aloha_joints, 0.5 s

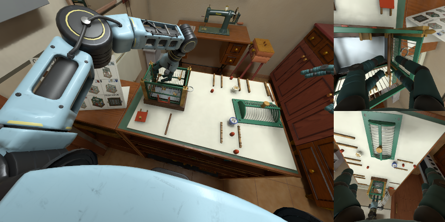R joints 107 58 -99 48 -60 103 -18, 524 -440 261, -1 45 -89, -98 -19 -9, 112, tips 19 -79 123, 19 79 123, -19 79 123, -19 -79 123. L joints 109 8 -123 64 100 -94 -41, 569 163 171, 2 49 -87, -2 87 49, 22, tips 19 19 131, 19 -19 131, -19 -19 131, -19 20 132. Torso joints 737. Base. Head 14 57. Camera 122 15 563, 52 13 -84, 24 -97 0
[1.894, 0.143, -2.140, 1.112, 1.740, -1.636, -0.722, 0.20, 0.019, 0.019, 0.131, 0.019, -0.019, 0.131, -0.019, -0.019, 0.131, -0.019, 0.020, 0.132, 1.862, 1.018, -1.736, 0.838, -1.043, 1.804, -0.312, 1.00, 0.019, -0.079, 0.123, 0.019, 0.079, 0.123, -0.019, 0.079, 0.123, -0.019, -0.079, 0.123, 0.737, 0.000, 0.000, 0.000, 0.246, 1.000]

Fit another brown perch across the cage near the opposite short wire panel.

[2.058, 0.306, -2.152, 1.254, 1.766, -1.690, -0.796, 0.21, 0.019, 0.020, 0.131, 0.019, -0.019, 0.131, -0.019, -0.020, 0.131, -0.019, 0.020, 0.131, 1.864, 1.021, -1.736, 0.843, -1.043, 1.804, -0.308, 1.00, 0.019, -0.079, 0.123, 0.019, 0.080, 0.123, -0.019, 0.079, 0.123, -0.019, -0.079, 0.123, 0.736, 0.000, 0.000, 0.000, 0.246, 1.000]
